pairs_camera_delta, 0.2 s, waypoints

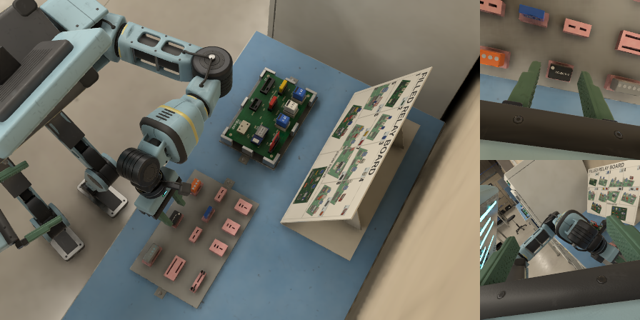R -379 63 1265, 81 -51 30, 54 84 -3, 110. L -159 123 1611, 29 52 80, -49 80 -34, 48. Base. Camera 1591, 0 -39 -92

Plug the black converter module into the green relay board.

R: position x=+0 y=+0 z=+0 | L: position x=-2 y=+3 z=+1 rotation rx=+0.2 ry=-0.4 rz=+0.2 | base forward=+0 left=+0 turn_left=+0.0
